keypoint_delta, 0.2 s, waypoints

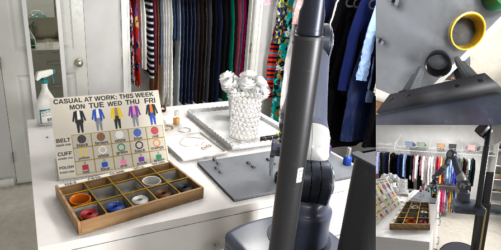R 362 634 1255, 0 100 0, 97 0 -23, 81. Base. Camera 1592, 1 34 94, 100 -3 0

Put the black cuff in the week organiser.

R500504500499500500499500500 B500500500
